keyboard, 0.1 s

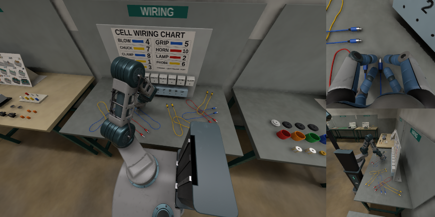R -226 692 592, -45 80 40, 89 42 15, 30, tips 0 -25 157, 24 0 157, 0 24 157, -24 0 157. Base. Head -83 52. Camera 736, 0 78 62, 100 0 0

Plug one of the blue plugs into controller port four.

> f2
